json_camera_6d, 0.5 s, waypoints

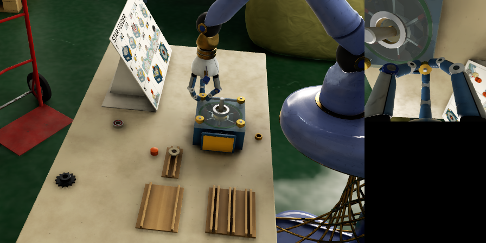R 67 -85 1559, -4 80 60, -86 -34 38, 19, tips 0 -18 145, 17 6 145, -14 10 145. Base. Camera 980, 4 -79 -61
{"arm": {"position": [0.067, -0.085, 1.559], "rotation": [-0.510, 0.500, -0.700, -0.859, -0.338, 0.384], "gripper": 0.019, "thumb": [0.000, -0.018, 0.145], "index": [0.017, 0.006, 0.145], "middle": [-0.014, 0.010, 0.145]}, "base": [0.000, 0.000, 0.000]}

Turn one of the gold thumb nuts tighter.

{"arm": {"position": [0.068, -0.085, 1.556], "rotation": [-0.844, 0.290, -0.452, -0.535, -0.530, 0.659], "gripper": 0.021, "thumb": [0.000, 0.011, 0.126], "index": [-0.019, -0.008, 0.117], "middle": [0.015, -0.018, 0.115]}, "base": [0.000, 0.000, 0.000]}
